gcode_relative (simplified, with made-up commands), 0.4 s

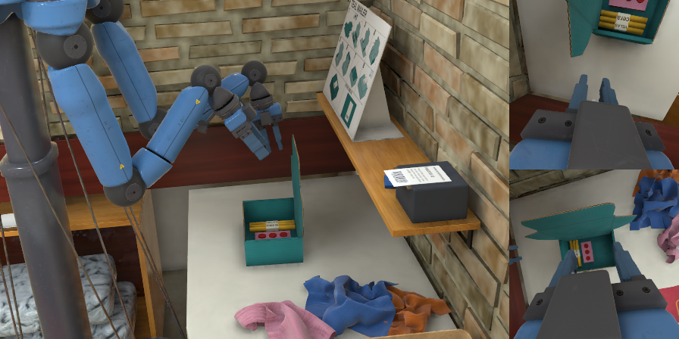R 473 -21 306, 55 0 -83, 0 -100 0, 65. L 516 231 202, 20 -17 -96, -98 0 -21, 24. Base. Camera 445 -1567 946, 0 91 -41, 100 -3 -6

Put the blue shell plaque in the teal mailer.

T1 G91 G1 X46.4 Y-73.5 Z46.1 A0.1 B-2.1 C-4.1 S64.6
